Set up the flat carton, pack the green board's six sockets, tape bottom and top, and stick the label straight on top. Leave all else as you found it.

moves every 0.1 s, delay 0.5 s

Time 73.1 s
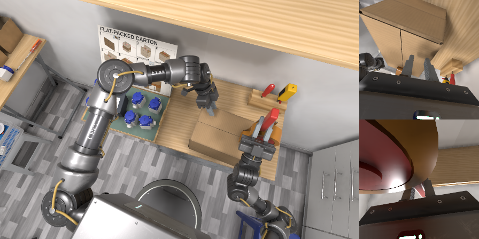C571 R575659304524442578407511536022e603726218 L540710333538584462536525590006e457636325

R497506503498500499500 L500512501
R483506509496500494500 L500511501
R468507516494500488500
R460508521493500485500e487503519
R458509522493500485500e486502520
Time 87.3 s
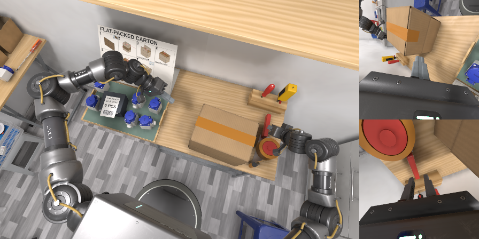C571 R616735317491586550406476526018e626687224 L496708339571565472440576524000e391661328

R497485480495496519500e504478497 L510515490
R494488480495496519500e503483500 L510515491
R491492481495496519500e501487502 L511516491
R485499482495496517500e500494499 L511516490
R479506484496497514500e502503493 L510515490
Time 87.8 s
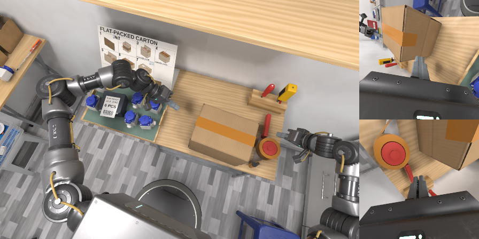C571 R616723305456581539420445523000e631673220 L503717333571565472440576524000e395666329

R468518487498498509500e504513481 L510515490
R460526491e505516476 L510515490
R461526494e503516481 L509513492
R471519498 L506509494
R484511501 L503505497
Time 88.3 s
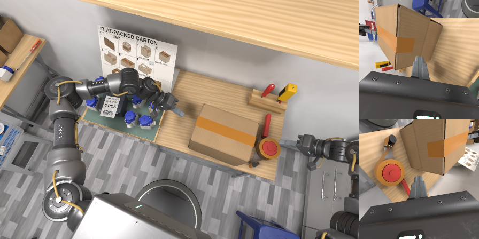C571 R610720296431567530438425524000e633668218 L508725329571565472440576524000e399671330

hold
L500500500
hold
hold
hold
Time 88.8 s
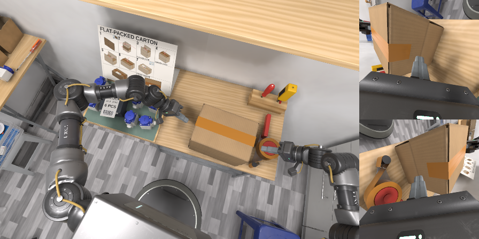C571 R594730293429564528440424524000e634676211 L512730325571564472440576524000e402675330

hold
R501500500 L500500501
hold
R500500500
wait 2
R498500494 L498500494
R496500488 L496500488
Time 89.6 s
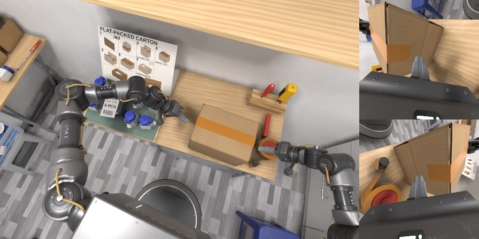C571 R594731293429564529440423524000e634676211 L512731325571564472440576524000e402675330

R494500485 L494500485
R494499487 L495499487
R496499492 L497499492
hold
hold
hold
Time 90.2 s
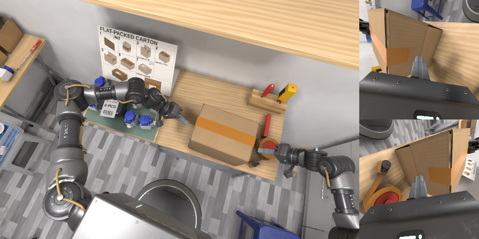C571 R593731289429564529440423524000e635676207 L511731322571565472440576524000e401676329

R500500499
hold
hold
hold
hold
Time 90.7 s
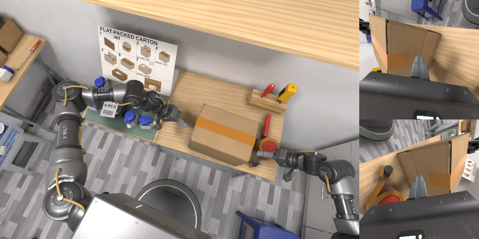C571 R592731288429564529440423524000e635676205 L510731320571564472440576524000e400676329

R491509504500499500500 L509509495500499500500
R482517508 L517517491e515512501
R480517509 L519518490e517512501
R485511507 L516511494e513507501
R489505504 L511505495e510503501
R491499502501499500500 L507498496501500499500e505500501
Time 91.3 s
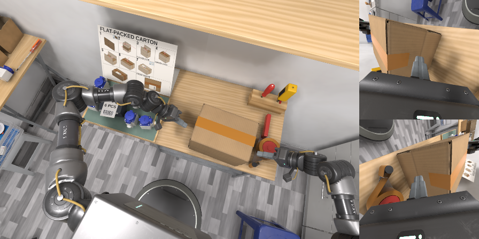C571 R591732288429564529440423524000e635677206 L511732319571564472440576524000e401677329

R494485502508499500500 L504485498506500494500e495497500
R496474502515499499500 L504474498511500490500
R496478501512499499500 L503477497509500492500
R496490500
R497498501502500501500
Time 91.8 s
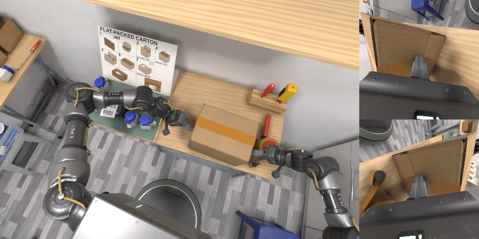C571 R583737291429564528440423522000e633681209 L518737316572564473440577524000e407680330

hold
hold
hold
hold
R496499501
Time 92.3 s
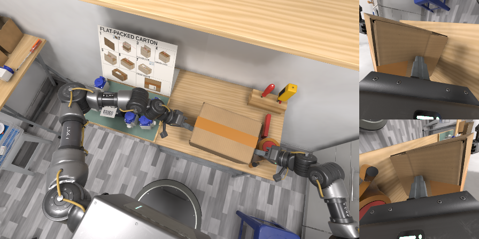C571 R583730291430561536439422512000e635680203 L518730316577561480446578532000e403679329

R496494502504499501500 L504493499503501496500
R496482503511498500500 L504481499509501491500
R495472502518498499500 L505471498513501488500
R495468502521497499500 L504468497515502487500
R495471502521497499500 L504470497516503486500
